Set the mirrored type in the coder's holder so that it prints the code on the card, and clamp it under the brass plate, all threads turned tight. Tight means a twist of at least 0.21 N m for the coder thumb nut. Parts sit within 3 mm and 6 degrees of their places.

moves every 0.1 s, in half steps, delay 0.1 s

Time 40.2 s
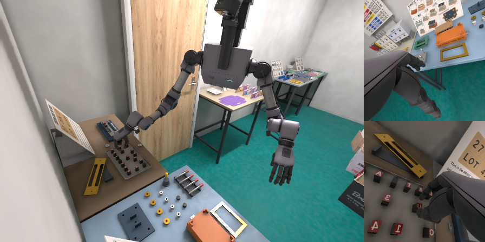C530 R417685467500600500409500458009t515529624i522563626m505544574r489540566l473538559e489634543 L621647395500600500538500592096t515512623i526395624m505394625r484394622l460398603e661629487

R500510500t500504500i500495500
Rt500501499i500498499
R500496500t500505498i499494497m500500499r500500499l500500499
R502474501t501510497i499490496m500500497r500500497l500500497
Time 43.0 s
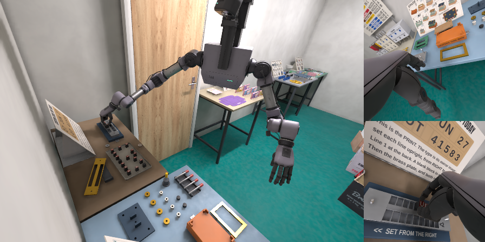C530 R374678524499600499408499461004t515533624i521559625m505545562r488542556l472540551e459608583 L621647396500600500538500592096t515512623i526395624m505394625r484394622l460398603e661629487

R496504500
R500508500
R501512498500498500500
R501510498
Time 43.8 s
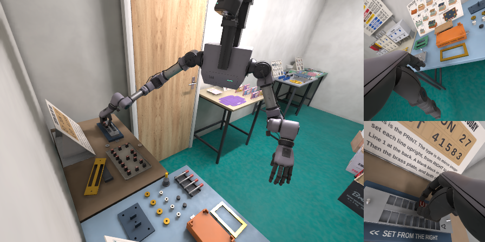C530 R373681524499600499408499461004t515533624i521559625m505545562r488542556l472540551e460609580 L621647396500600500538500592096t515512623i526395624m505394625r484394622l460398603e661629487

R500510500t499500500i500499500
Rt500499500i500501500
hold
Rt501499500i500501500
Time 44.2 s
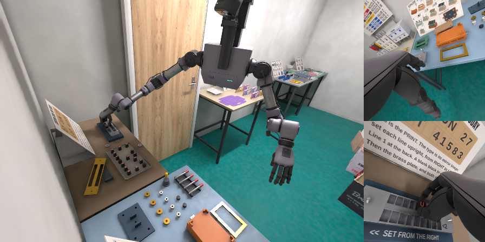C530 R373682524499600499408499461006t514532624i522560626m505545562r488542556l472540551e460610579 L621647395500600500538500592096t515512623i526395624m505394625r484394622l460398603e661629487

Ri500501500
Rt500498500i500502500
R501496498
R508480489t500499500m500500501r500500501l500500501
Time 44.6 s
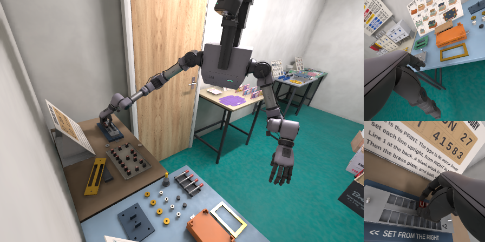C530 R373682524499600499408499461008t515531624i522561625m505545562r488542556l472540551e460610579 L621647395500600500538500592096t515512623i526395624m505394625r484394622l460398603e661629487

R516464474i500501500m500499505r500499505l500499504
R532470447i500501500m500498507r500499505l501497505
R549488424i500501500m500498508r500499505l501498506
R560500412t500499500i500501500m500500506r500499505
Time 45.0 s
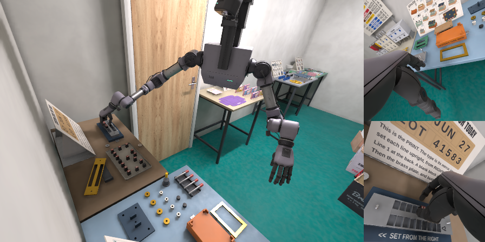C530 R375677521499600500408499461009t515530624i522563625m505544565r488542559l472540553e460609581 L621647396500600500538500592096t515512623i526395624m505394625r484394622l460398603e661629487

R560500412m500501504r500499504l500500503
R557500412500498500500m500501503r500499503l500500502
R555500412
R557500412501498498500
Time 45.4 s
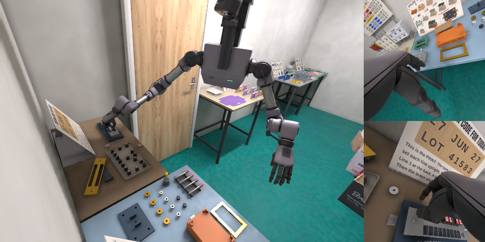C530 R389676500499600499408499460010t515529624i522564625m505544573r489540565l473538559e467620571 L621647396500600500538500592096t515512623i526395624m505394625r484394622l460398603e661629487

R558500411
R558502411
R557502412
R557500412500498500500
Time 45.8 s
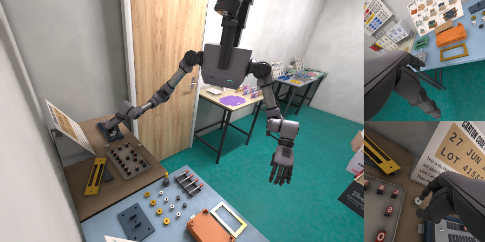C530 R401676481500600500408500460010t515529624i522564625m505544574r489540566l473538559e476628554 L621647396500600500538500592096t515512623i526395624m505394625r484394622l460398603e661629487

R557500412
R557500412
R557500412
R557500412
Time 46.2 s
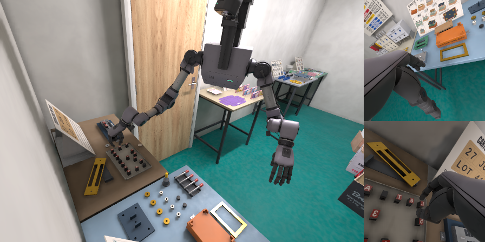C530 R413676462500600500409500459010t515529624i522564625m505544574r489540566l473538559e485631537 L621647395500600500538500592096t515512623i526395624m505394625r484394622l460398603e661629487

R557500412500498500500
R557500412
R555504416
R548518426
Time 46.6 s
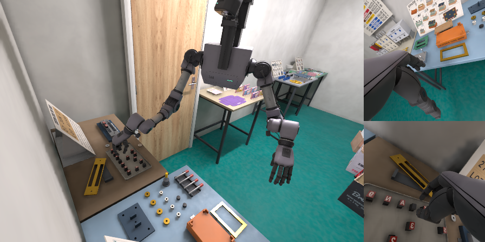C530 R425676443500600500409500458010t515529624i522564625m505544574r489540566l473538559e495628520 L621647396500600500538500592096t515512623i526395624m505394625r484394622l460398603e661629487

R540532440
R523538465
R510536485
R500522500
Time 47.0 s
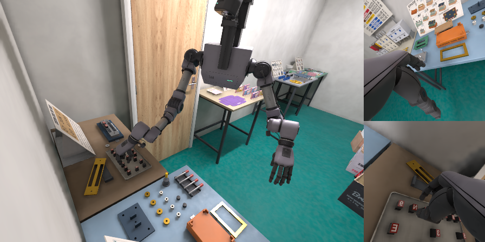C530 R433682430500600500409500458010t515529624i522564625m505544574r489540566l473538559e499623509 L621647395500600500538500592096t515512623i526395624m505394625r484394622l460398603e661629487

R499508502
hold
R500500500
R500502500t500501500i500499500
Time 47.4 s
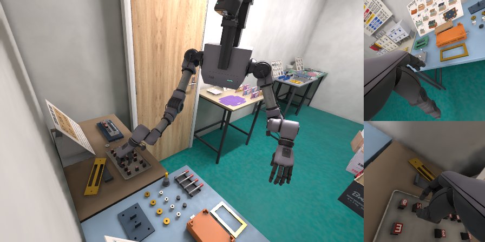C530 R433685430500600500409500458010t515529624i522564625m505544574r489540566l473538559e499623509 L621647395500600500538500592096t515512623i526395624m505394625r484394622l460398603e661629487

R500512500t500505500i500496500
R500522500
R500518500t500504500i500495500
R499510502i500495500
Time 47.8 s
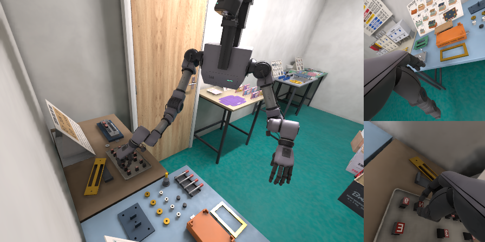C530 R433688430500600500409500458005t515532624i522561626m505544574r489540566l473538559e499622508 L621647395500600500538500592096t515512623i526395624m505394625r484394622l460398603e661629487

Rt501503499i500497499
R501500503t501508498i499493497m500500497r500501498l500500498
R502476501t501510497i499492496r500500497
R498448504m500500497r500500497l500500497
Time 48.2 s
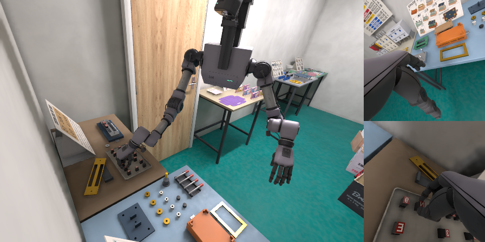C530 R433688431500600500409500458004t515533624i522559625m505544573r489540565l473538558e499622508 L621647395500600500538500592096t515512623i526395624m505394625r484394622l460398603e661629487

R487430516t502510497i499491497m500500497r500500497
R476432537m500500497r500500497l500500498
R460454563500502500500m500500497r500500497l500500498
R449480580
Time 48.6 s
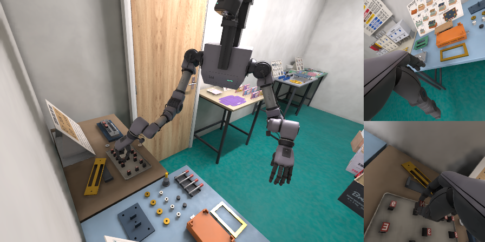C530 R430674436500600499409499458003t514534624i522559625m505544569r489540561l473538555e498626513 L621647395500600500538500592096t515512623i526395624m505394625r484394622l460398603e662629487

R445496588m500500497r500501497l500501498
R444500590
R444500590m500500497r500501498l500501498
R443500592503502499500
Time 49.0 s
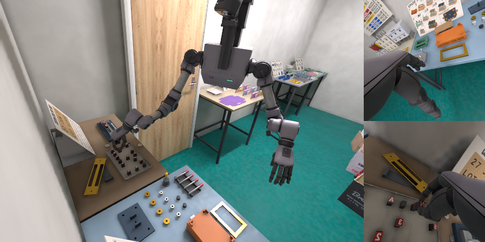C530 R418673455500600499409499459003t514534624i522559625m505544566r488541557l473539553e491630529 L621647395500600500538500592096t515512623i526395624m505394625r484394622l460398603e662629487

R443500588m500501498r500501499l500501498
R442500589500502500500
R444500590
R444500590
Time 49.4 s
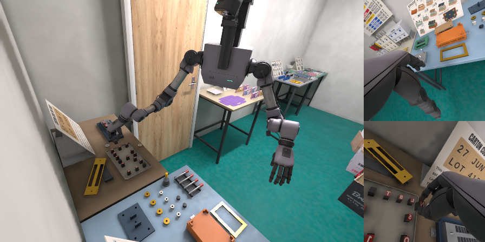C530 R408673471500600500408500460003t514534624i522559625m505545564r488542556l472540551e480630546 L621647395500600500538500592096t515512623i526395624m505394625r484394622l460398603e662629487

R441500591
R443498588500502500500
R445500588
R445500588
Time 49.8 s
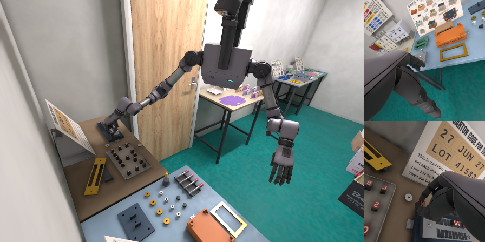C530 R396673491500600500408500461003t514534624i522559625m505545563r488542556l472540551e470623565 L621647396500600500538500592096t515512623i526395624m505394625r484394622l460398603e662629487

R443500592499502502500
R444500590
R448506583
R452512574
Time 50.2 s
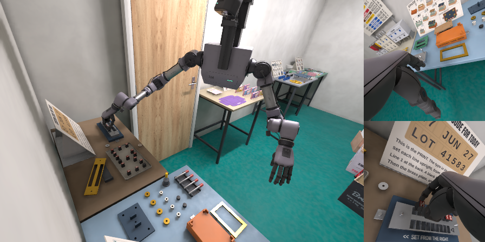C530 R383673512499600499408499462003t514534624i522559625m505545563r488542556l472540551e462612580 L621647396500600500538500592096t515512623i526395624m505394625r484394622l460398603e662629487

R471522548
R489528521
R500522504
R500508500
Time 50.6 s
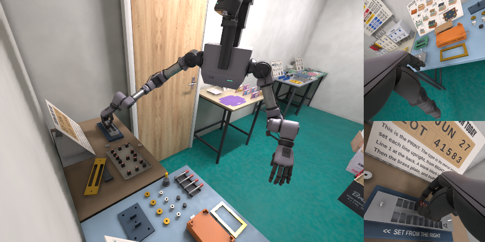C530 R377678521500600499408499462003t514534624i522559625m505545563r488542556l472540551e460608583 L621647395500600500538500592096t515512623i526395624m505394625r484394622l460398603e662629487

hold
Rt503509498m500500499r500501499
R500500500
R493500501498504499500
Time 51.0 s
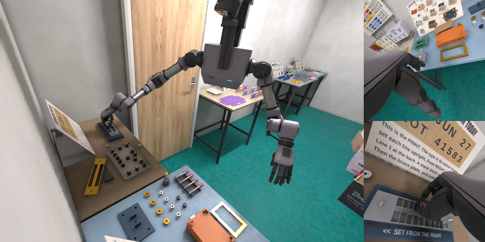C530 R377678521499600499408499462003t515534624i522559625m505545563r488543556l472540551e460609583 L621647395500600500538500592096t515512623i526395624m505394625r484394622l460398603e661629487

R487500500499506497500
R491502500
R498504499
R499510502
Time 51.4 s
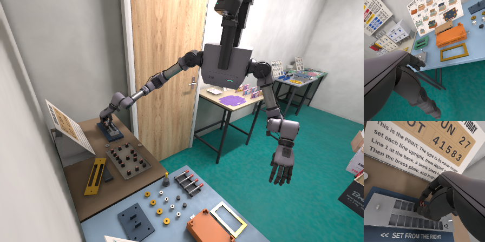C530 R375679521501600499407500464003t515534624i522559625m505545563r488543555l472540551e460610581 L621647395500600500538500592096t515512623i526395624m505394625r484394622l460398603e661629487

R500512500
R501508498
hold
hold
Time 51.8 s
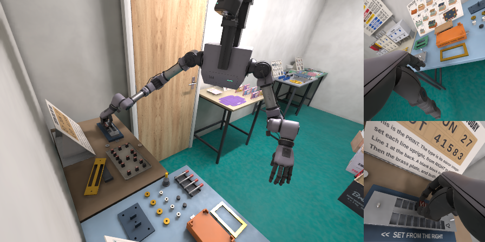C530 R376680521500600499407500464003t515534624i522559625m505545563r488543555l472540551e461611580 L621647396500600500538500592096t515512623i526395624m505394625r484394622l460398603e661629487

hold
hold
hold
R498500499
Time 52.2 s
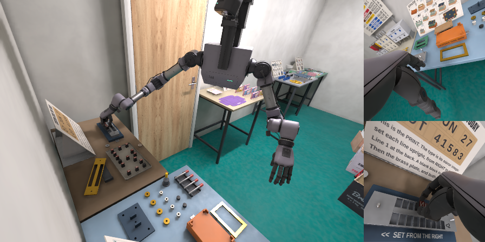C530 R376680521500600499407500464003t515534624i522559625m505545563r488543555l472540551e461611579 L621647396500600500538500592096t515512623i526395624m505394625r484394622l460398603e661629487

hold
R498500499
hold
hold
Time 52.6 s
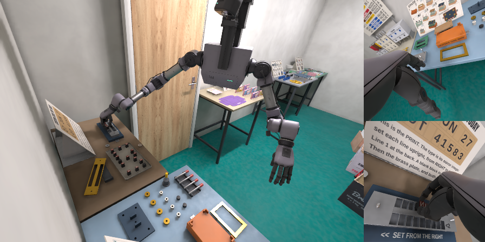C530 R375680521501600499407500464003t515534624i521559625m505545563r488543555l472540551e461611579 L621647396500600500538500592096t515512623i526395624m505394625r484394622l460398603e661629487

R498504499t502505499i500495499
R498508499t501500500i500500501
R501508498t500499500i500501500
hold
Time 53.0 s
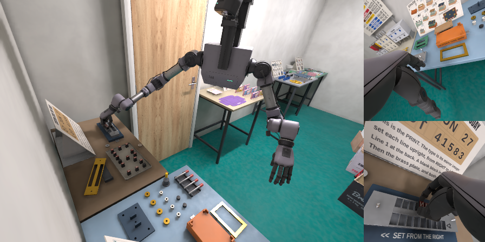C530 R375681521501600499407500464005t515532625i522560626m505545563r488543555l472540551e461612578 L621647396500600500538500592096t515512623i526395624m505394625r484394622l460398603e661629487

Rt500499500i500501499
Ri500502500
Rt500497500i500503500
R501496498t500498500
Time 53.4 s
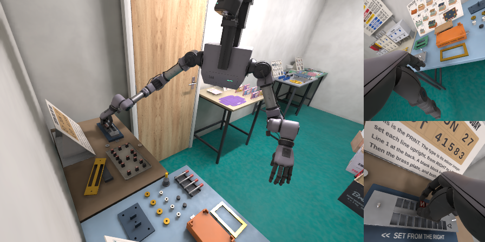C530 R375682521500600499407500464007t514531625i522561625m505545563r488543555l472540551e461612578 L621647395500600500538500592096t515512623i526395624m505394625r484394622l460398603e661629487

R506478488m500499502r500499502l500499502
R515464472m500499506r500498506l500499504
R530470446r500497506l500499504
R547488423500498500500m500500506r500498506l500499505
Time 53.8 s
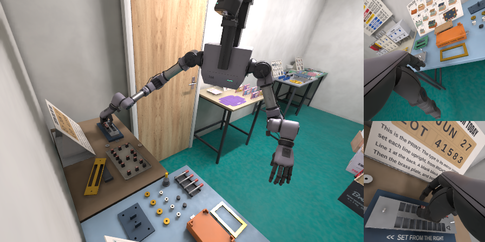C530 R377677517500600499407500464009t514529625i522563625m505544566r488541559l473539554e461611579 L621647396500600500538500592096t515512623i526395624m505394625r484394622l460398603e661629487

R556500410m500500506r500499505l500499504
R555502407500496500500t501500500i500501500l500499503
R554500409m500500503r500500502l500500502
R553500411l500500501
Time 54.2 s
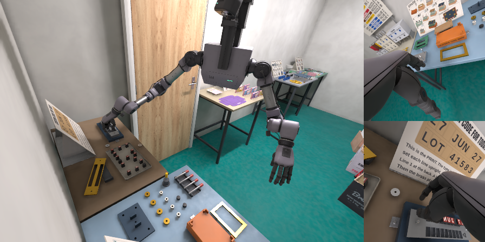C530 R389676498500600499407500462010t515529625i522564625m505544573r489540565l473538558e466619570 L621647395500600500538500592096t515512623i526395624m505394625r484394622l460398603e661629487

R554500409500498500500r500500501
R554500409
R554500409502496501500
R553502411
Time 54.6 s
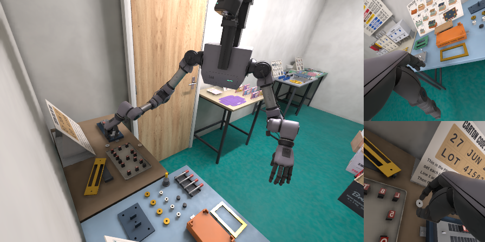C530 R400676479500600499408500461010t515529625i522564626m505544574r489540566l473538559e475627554 L621647395500600500538500592096t515512623i526395624m505394625r484394622l460398603e661629487

R554500409500498500500
R553500411500498500500
R553500411
R552504414500498500500
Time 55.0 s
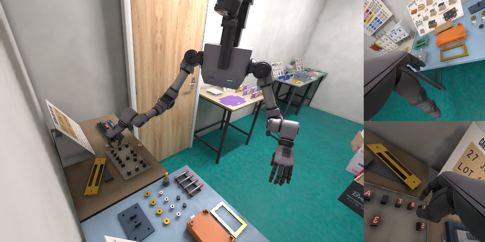C530 R412676459500600500409500459010t515529625i522564626m505544574r489540566l473538559e484630536 L621647395500600500538500592096t515512623i526395624m505394625r484394622l460398603e661629487

R546522425500496500500
R534540443
R518546469
R506538488
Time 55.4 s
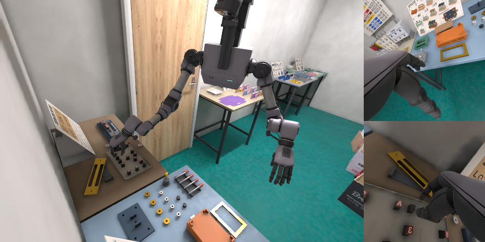C530 R420682445500600500409500458010t515529625i522564626m505544574r489540566l473538559e491627521 L621647395500600500538500592096t515512623i526395624m505394625r484394622l460398603e661629487

R500520500
hold
hold
R501512503t500502500i500499500
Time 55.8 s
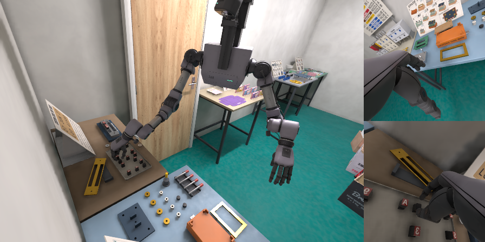C530 R421686444500600500409500458010t515529625i522564626m505544574r489540566l473538559e492627519 L621647395500600500538500592096t515512623i526395624m505394625r484394622l460398603e661629487

R501524503500498500500t500506500i500495500
R502522501
R500510500t500505500i500495500
R500502500t500502499i500498499
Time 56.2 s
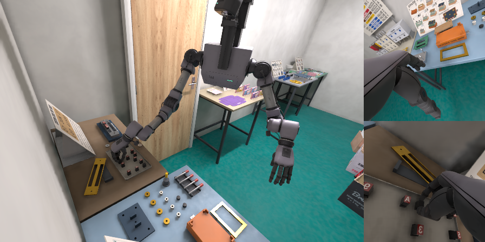C530 R421689445500600500410500457004t515533625i522561626m505544574r489540566l473538559e492627519 L621647396500600500538500592096t515512623i526395624m505394625r484394622l460398603e661629487

R501498503t501506498i500494498m500500499r500500499l500500499
R502474501t501510496i499490496m500500497r500500497l500500497
R498446504
R487428516m500500497r500500497
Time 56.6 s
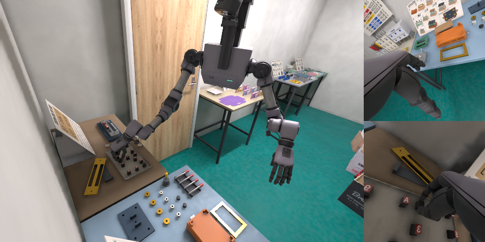C530 R421685445500600500410500457002t514535624i522560625m505544572r489540564l473538557e492627520 L621647396500600500538500592096t515512623i526395624m505394625r484394622l460398603e661629487

R478428538m500500497r500500497l500500498
R465452563501502498500m500500497r500500497l500500498
R452478583t503509498m500500497r500500497l500500498
R447496592500502500500m500500497r500501497l500501498
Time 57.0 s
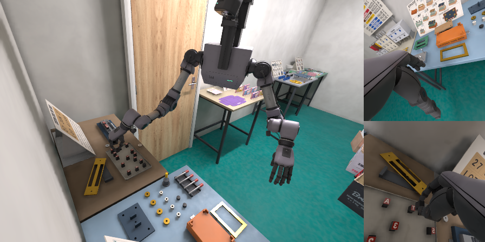C530 R415673454500600500409500458002t514535624i522560625m505544568r489540561l473538555e488629528 L621647395500600500538500592096t515512623i526395624m505394625r484394622l460398603e662629487

R445498597
R445500597500502500500m500500497r500501498l500501498
R444500595
R446500594500502500500m500501498r500501498l500501498
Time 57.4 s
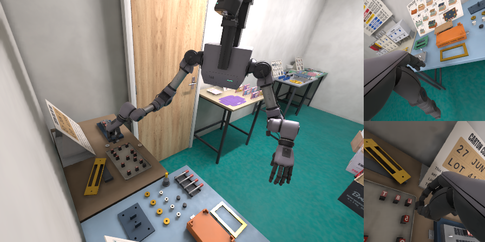C530 R405673472500600500409500459002t515534624i522560625m505544565r488541558l473539553e479629547 L621647396500600500538500592096t515512623i526395624m505394625r484394622l460398603e662629487

R446500594500502500500
R446500596
R446498594500502500500
R446498594500504500500
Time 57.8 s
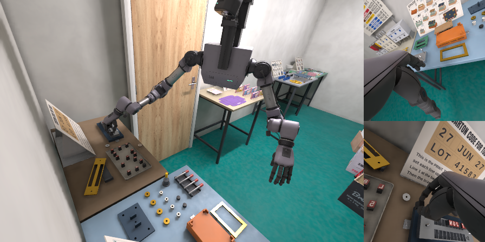C530 R392673495500600500409500460003t515534624i522560625m505545563r488542556l472540551e469622566 L621647395500600500538500592096t515512623i526395624m505394625r484394622l460398603e662629487

R446502594
R452510583
R460518572499502502500
R477526544
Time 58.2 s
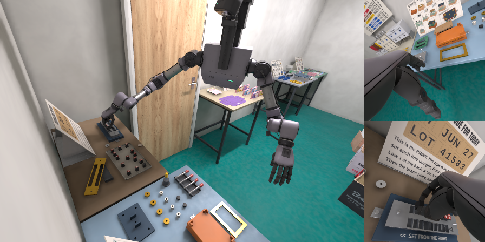C530 R382674514500600500408500461003t515534624i522560625m505545563r488542556l472540551e461611581 L621647396500600500538500592096t515512623i526395624m505394625r484394622l460398603e662629487

R491530518
R500520500
R501508498500500500500
hold
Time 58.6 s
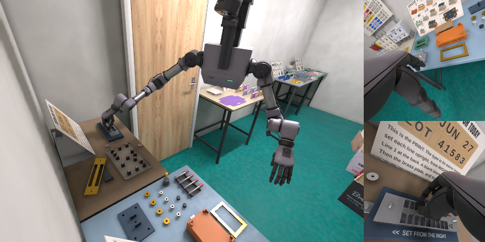C530 R380679517499600499408499462003t515534624i522560625m505545563r488542556l472540551e462611582 L621647395500600500538500592096t515512623i526395624m505394625r484394622l460398603e662629487

hold
R493500501501500498500
R487502502
hold
